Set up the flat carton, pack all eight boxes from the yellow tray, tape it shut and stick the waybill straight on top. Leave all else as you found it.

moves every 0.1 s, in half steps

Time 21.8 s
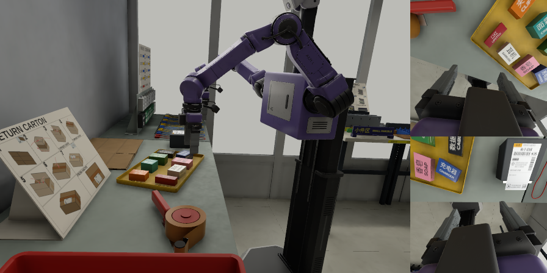C515 R497564581500600500474500596094e539490651 L492573479500600500474500597094e560470475

hold
E501510
E503535
E507566
E509588
E509589
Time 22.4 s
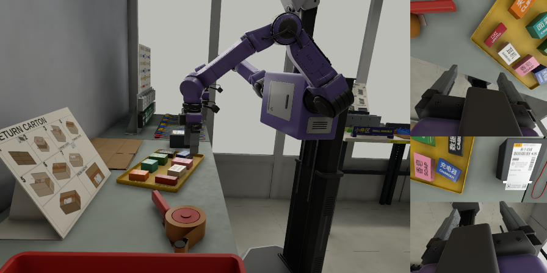C515 R497564581500600500474500596094e539490651 L492573479500600500474500597094e560470475

E506566
hold
hold
hold
hold
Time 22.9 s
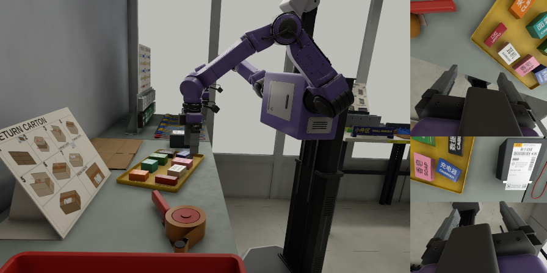C515 R497564581500600500474500597094e539490651 L492573479500600500474500597094e560470475

hold
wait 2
B506500506
B517500517
B532501533
R492504493 L493506494 B545502547
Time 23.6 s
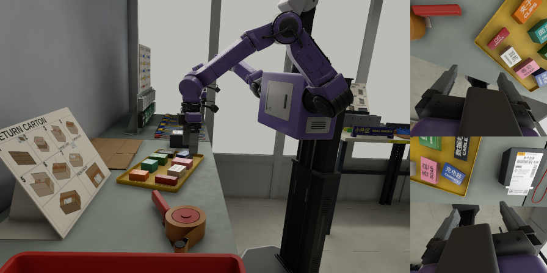C515 R493563578499600500471500596094e529490647 L491572476499600500471500596094e558470472

B557503559
R493502491 B564504565
L500502496 B567504568
L502500496 B566504567
B562504562
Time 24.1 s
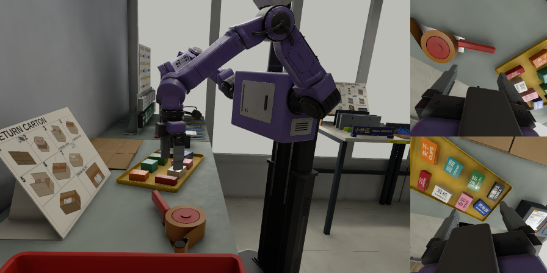C515 R458564536500600500450500587094e480490615 L479573437500600500450500587094e546470451

L503498499 B555503556
B543502543
R505498503 B529501528
L504494508 B514500514
R507496510
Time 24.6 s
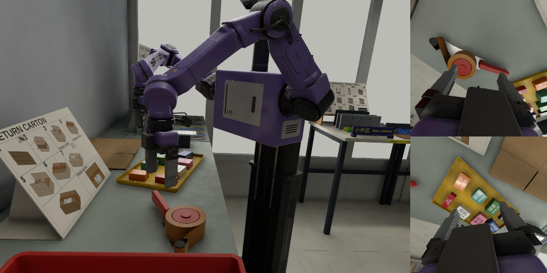C515 R442564508500600501439500579094e454490590 L476573412500600501439500579094e542470436

L503494510
hold
hold
hold
hold
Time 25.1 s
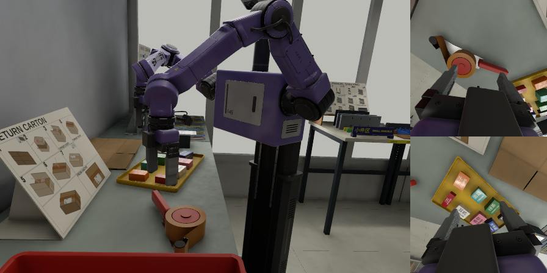C515 R442564509500600500439500579094e454490591 L476573414500600500439500579094e541470437

hold
hold
hold
R500500500
hold
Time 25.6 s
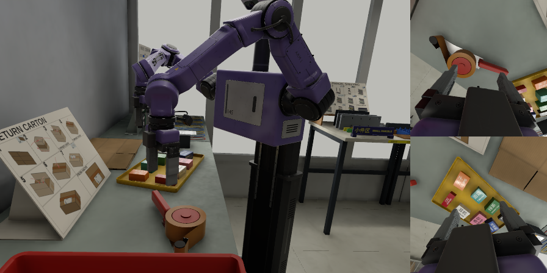C515 R442564510500600500439500579094e454490591 L476573414500600500439500579094e541470437

R502500494500498500490 L504500498500502500488
R517502458500478500500 L538498481500522500500
R536504411500452500489 L577496459500546500479
R554508372500432500500e471464368 L609496441500564500500
R562508355500426500490e472478357 L621496432500570500488
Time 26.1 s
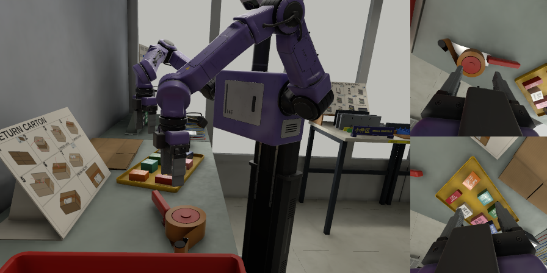C515 R447565498500600501423500563075e451485578 L486572409500600500457500590071e550466431

R564512355498426499500e477494353 L623496433500570500500
R561518360498428499496e486506355 L621494439500572500489
R558526363497430500500e492520357 L619494441500572497500
R558534363497432500500e501534359 L621496439500572497488
R559542361497434500500e508544362 L621496435500570497500
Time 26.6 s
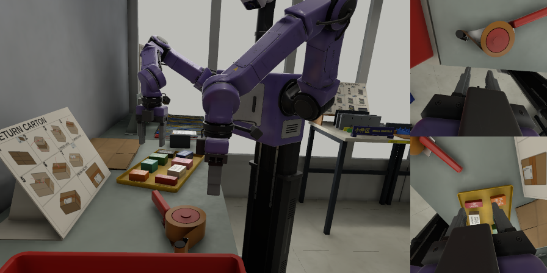C515 R460569468500600501401500515061e448487545 L513571395499600500510500599036e574464419

R558550363497436500500e517554364 L622496438500570500488
R556554369497440500500e525562373 L618496439498568499500
R553556376496444499500e534568382 L611496445500566497500e597516492
R552558378496446499500e545576386 L583498458500550497500e547496514
R551562375497446500500e558584386 L547496476500528497500e510486520
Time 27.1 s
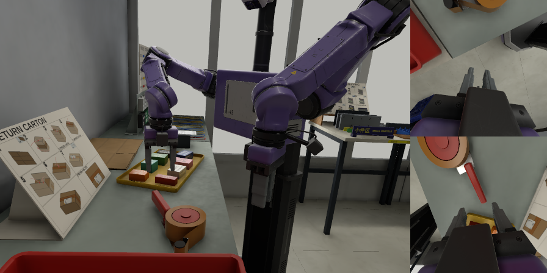C515 R472580439500600501405500470061e454500517 L537571382499600501557500582024e598467415

R541552398497456500500
R525532438497474500500 L502498497
hold
R500498497497498500500
hold
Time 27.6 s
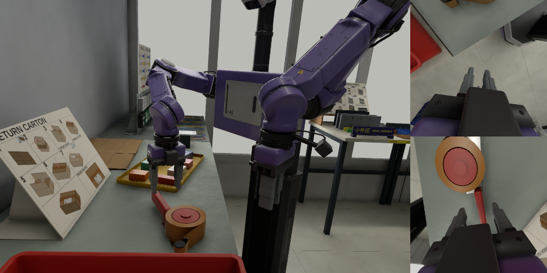C515 R478587426500600501412500452061e462509505 L539570381500600500560500580024e597466416

hold
hold
hold
R500536500500500500497
R500572500
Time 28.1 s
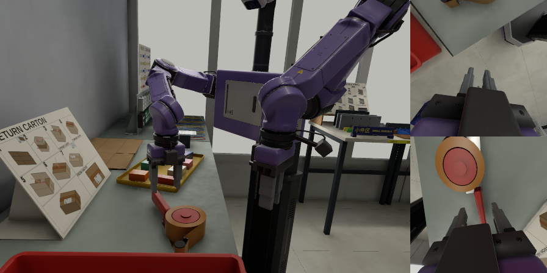C515 R477588426500600500412500452058e461510505 L539570381500600500560500580024e597466416

R499602502
R498602499e505562486
R497584500
R500562500
R499534502499500502497 L500500503
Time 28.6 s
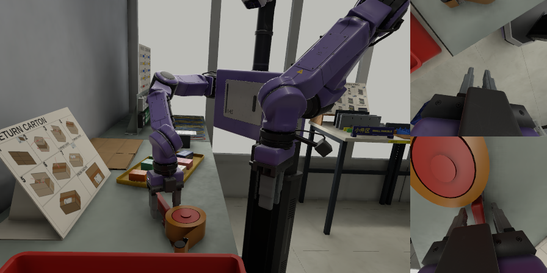C515 R477608426500600501412501452058e463521502 L539570381500600500560500580024e597465416

hold
hold
R500498500500500500482
R500498500
R500500500500500500482
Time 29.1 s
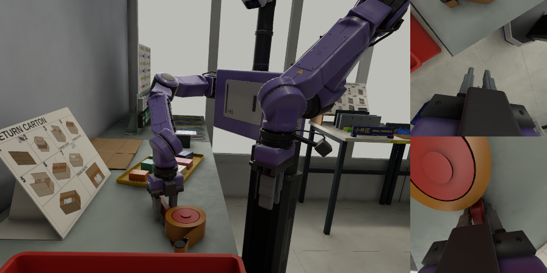C515 R477609426500600500412500452037e463522502 L539570381500600500560500580024e597465416

hold
hold
hold
R502500501500498500490
hold
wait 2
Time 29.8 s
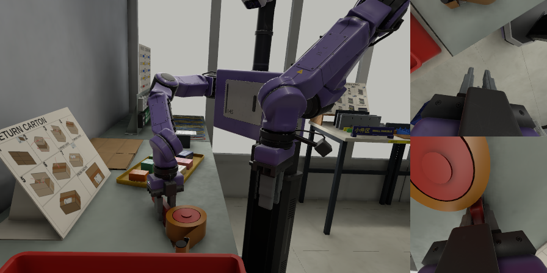C515 R477609426500600500413500451026e463522502 L539570381500600500560500580024e597465416

R500446500
R499394502e487438517
R494356511498504499500e477412533
R488366531498510499500e468420548
R474400566498518499500
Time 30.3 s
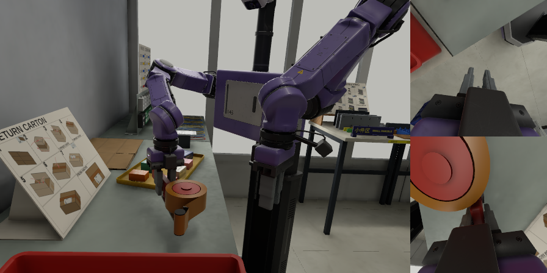C515 R476591428499600500412499453026e460510506 L539570381500600500560500580024e597466416

R460436598500524497500
R446470625500532497500e435444614
R439486640500536497500e436456628
R438494649501538498500e443468635
R439496650501538498500 L498500509500504500500
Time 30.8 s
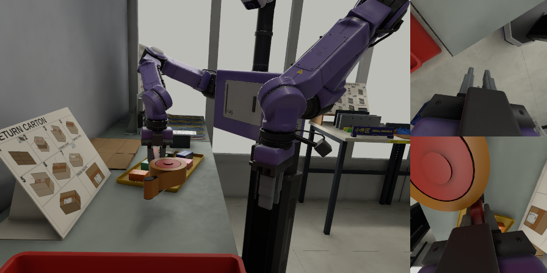C515 R464583457499600500403499476026e447498530 L539570381500600500560500580024e597466416

R439496650501538498500 L478500548500518500500
R439496650498538499500e478488652 L455500594500536500500
R439496650498538499500e487498660 L436498628500548500500
R437496653498538499500e500512667 L432498640499550502500
R437496653500538500500e514522668 L431498641500550500500
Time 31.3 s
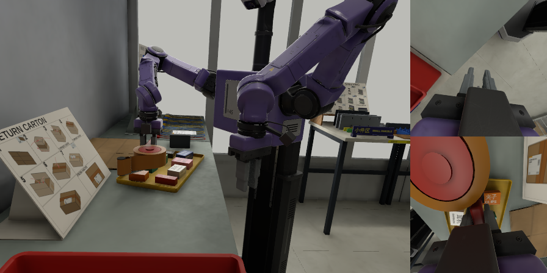C515 R450583490500600500400500505026e443495563 L528570403500600499580500560024e593463419

R439496650500538500500e527540670 L434500641502550501500
R440496649500536500500e543558670 L435502639502550501500
R443498638500534500500e553576657 L433506638502550501500
R462498597500524500500 L433512638502548501500
R482500549 L432518637502544501500
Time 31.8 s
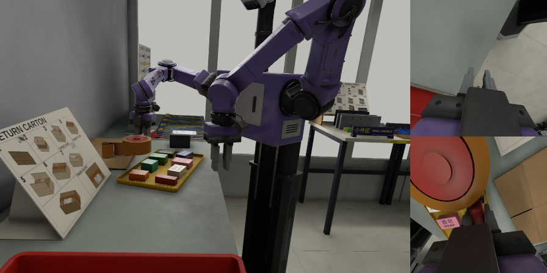C515 R439583518500600500404500529026e451508597 L514572433501600499596499526024e577460424

L433528635503540502500
L435536632503536502500
R501496496497500500500 L434540634503534502500
R500496500 L435540637502534501500
L433542638502534501500
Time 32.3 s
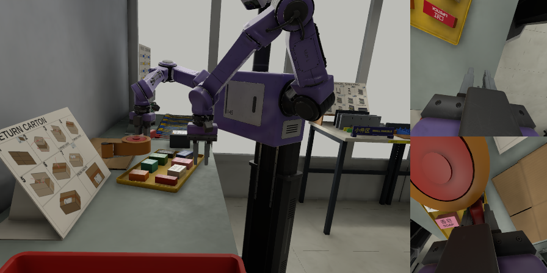C515 R439583518500600501404500529026e452509599 L500580462501600499600499499024e553463434

R499496502496500499500 L435544637502534501500
L434544634503532502500
L438542626503530502500
L457528591503520502500
L478514548
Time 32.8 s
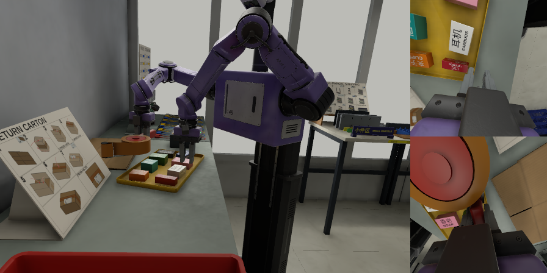C515 R439583519500600500404500529026e452509599 L488588488501600500598499478024e533473449

hold
hold
hold
hold
hold
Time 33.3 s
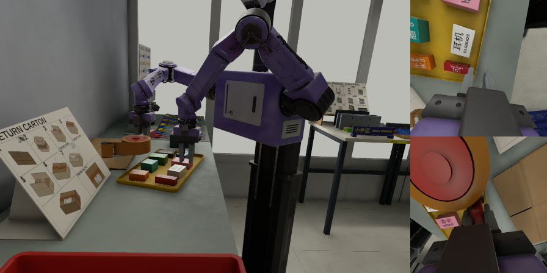C515 R439583518500600500404500529026e452509599 L487588488500600500597500478024e533474450

L500534500500502500500e479526491
L501568498e459552484
L502592497e449572478
L501588498e456572478
L500570500e466562479
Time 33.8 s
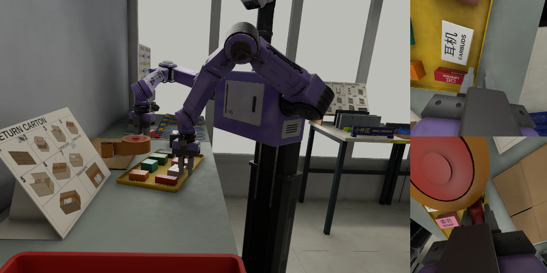C515 R439583518500600500404500529026e452509599 L487603488501600500597499477024e525484447

L502552501e476550482
L500528500e487530487
Le494514495
L500502500
hold
